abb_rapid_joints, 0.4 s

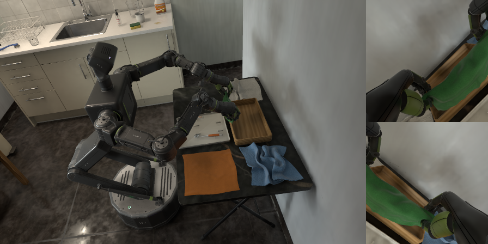R joints 86 32 -77 92 45 -70 55, 634 -107 140, 25 0 -97, 96 12 25, 2, tips 16 41 123, 24 58 125, 7 58 125, -10 43 56, -22 42 51. L joints 89 32 -82 92 47 -68 57, 632 103 139, 24 1 -97, -96 14 -24, 2, tips 16 -40 123, 24 -58 125, 6 -57 125, -11 -43 56, -22 -42 51. Torso joints 255. Base. Camera 513 -1090 1029, -10 74 -66, 99 0 -15
T_ROB_R: MoveAbsJ [86.0,32.0,-77.3,91.6,44.7,-70.3,55.2], vmax, fine, tool0;
T_ROB_R: g_MoveTo 2.4;
T_ROB_R: Set_thumb [16.1,40.6,122.8];
T_ROB_R: Set_index [23.6,58.0,125.0];
T_ROB_R: Set_middle [6.7,58.1,124.7];
T_ROB_R: Set_ring [-10.2,42.7,56.1];
T_ROB_R: Set_little [-21.7,42.1,51.1];
T_ROB_L: MoveAbsJ [89.4,32.2,-82.2,91.8,47.3,-68.0,56.5], vmax, fine, tool0;
T_ROB_L: g_MoveTo 2.4;
T_ROB_L: Set_thumb [16.0,-40.0,123.3];
T_ROB_L: Set_index [24.1,-57.6,125.1];
T_ROB_L: Set_middle [5.7,-57.2,125.0];
T_ROB_L: Set_ring [-10.5,-43.2,56.3];
T_ROB_L: Set_little [-22.1,-41.6,51.3];
Set_torso [254.7];
Set_base [0.0,0.0,0.0];

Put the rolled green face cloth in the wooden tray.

T_ROB_R: MoveAbsJ [86.0,28.1,-78.8,81.3,43.1,-63.1,52.3], vmax, fine, tool0;
T_ROB_R: g_MoveTo 0.0;
T_ROB_R: Set_thumb [16.9,51.1,119.1];
T_ROB_R: Set_index [22.2,50.3,122.1];
T_ROB_R: Set_middle [6.0,52.7,122.1];
T_ROB_R: Set_ring [-10.4,43.0,56.5];
T_ROB_R: Set_little [-21.4,41.3,51.4];
T_ROB_L: MoveAbsJ [89.1,28.3,-83.8,81.5,45.7,-61.3,54.0], vmax, fine, tool0;
T_ROB_L: g_MoveTo 0.0;
T_ROB_L: Set_thumb [16.8,-51.5,119.0];
T_ROB_L: Set_index [22.6,-50.1,122.3];
T_ROB_L: Set_middle [5.7,-50.9,121.9];
T_ROB_L: Set_ring [-10.7,-43.5,56.0];
T_ROB_L: Set_little [-21.7,-41.4,51.9];
Set_base [0.1,0.0,0.0];
